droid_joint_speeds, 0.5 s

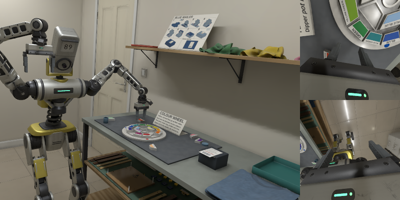R joints -8 144 54 96 -28 108 -132, 283 -190 450, 0 0 -100, 0 -100 0, 110. L joints 39 130 -79 107 -65 54 -30, 141 592 77, 0 0 -100, -2 -100 0, 56. Torso joints 384. Base. Camera 1522 -562 598, -73 65 -20, 65 76 9

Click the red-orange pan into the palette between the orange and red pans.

[0.00, 0.00, 0.00, 0.00, 0.00, 0.00, 0.00, 0.00, 0.30, -0.05, -0.52, -0.60, 0.22, 0.03, -0.77, 0.49, 0.000, 0.000, 0.000, 0.000]
